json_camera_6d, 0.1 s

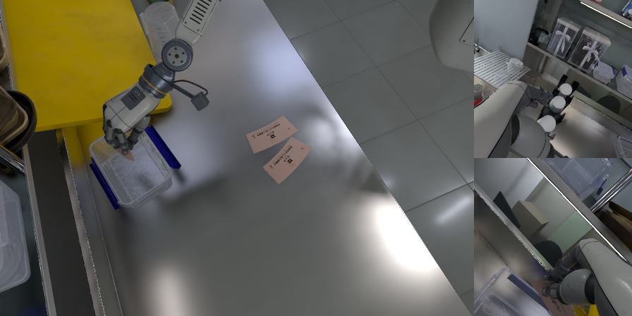R -231 -25 780, -29 62 73, -70 39 -60, 0, tips 15 39 126, 21 53 126, 3 51 127, -13 47 122, -28 49 109. L 336 122 331, -70 -10 71, 45 -82 34, 96, tips 15 12 123, 21 -106 124, 4 -106 125, -13 -107 122, -28 -104 102. Camera 838, -7 -45 -89
{"right": {"position": [-0.231, -0.025, 0.780], "rotation": [0.657, 0.685, -0.315, -0.695, 0.389, -0.604], "gripper": 0.000, "thumb": [0.015, 0.039, 0.126], "index": [0.021, 0.053, 0.126], "middle": [0.003, 0.051, 0.127], "ring": [-0.013, 0.047, 0.122], "little": [-0.028, 0.049, 0.109]}, "left": {"position": [0.336, 0.122, 0.331], "rotation": [-0.550, -0.559, -0.621, 0.455, -0.824, 0.339], "gripper": 0.096, "thumb": [0.015, 0.012, 0.123], "index": [0.021, -0.106, 0.124], "middle": [0.004, -0.106, 0.125], "ring": [-0.013, -0.107, 0.122], "little": [-0.028, -0.104, 0.102]}}

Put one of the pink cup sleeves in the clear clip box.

{"right": {"position": [-0.212, -0.035, 0.782], "rotation": [0.690, 0.628, -0.360, -0.656, 0.333, -0.677], "gripper": 0.000, "thumb": [0.016, 0.060, 0.119], "index": [0.020, 0.039, 0.121], "middle": [0.004, 0.044, 0.123], "ring": [-0.013, 0.047, 0.122], "little": [-0.028, 0.050, 0.109]}, "left": {"position": [0.336, 0.121, 0.331], "rotation": [-0.550, -0.559, -0.620, 0.454, -0.823, 0.340], "gripper": 0.096, "thumb": [0.015, 0.012, 0.123], "index": [0.021, -0.106, 0.124], "middle": [0.004, -0.106, 0.125], "ring": [-0.013, -0.107, 0.122], "little": [-0.028, -0.104, 0.102]}}
